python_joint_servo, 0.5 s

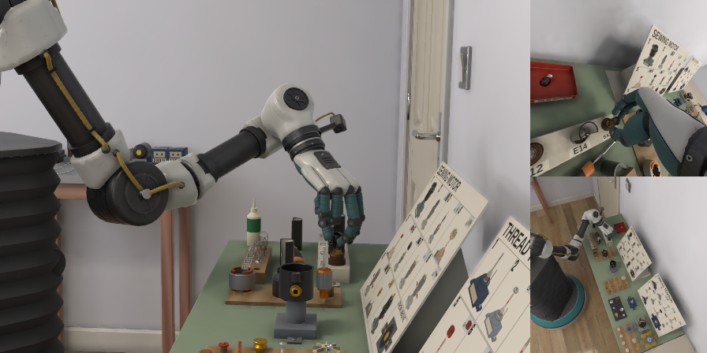R joints 31 7 86 -32 -107 79, 497 -383 75, 0 0 -100, -4 -100 0, 21, tips 15 29 124, 24 65 125, 6 65 125, -10 40 66, -22 39 60. Torso joints 249. Base. Camera -418 -1202 357, 67 73 -15, 74 -68 1
arm.servo_j([0.545, 0.124, 1.506, -0.560, -1.871, 1.373])
arm.gripper.move(0.021)
arm.move_thumb(0.015, 0.029, 0.124)
arm.move_index(0.024, 0.065, 0.125)
arm.move_middle(0.006, 0.065, 0.125)
arm.move_ring(-0.010, 0.040, 0.066)
arm.move_little(-0.022, 0.039, 0.060)
torso.move(0.249)
base.move(0.000, 0.000, 0.000)

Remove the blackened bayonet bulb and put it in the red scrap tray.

arm.servo_j([0.545, 0.125, 1.507, -0.557, -1.871, 1.369])
arm.gripper.move(0.012)
arm.move_thumb(0.015, 0.033, 0.124)
arm.move_index(0.023, 0.061, 0.125)
arm.move_middle(0.006, 0.060, 0.125)
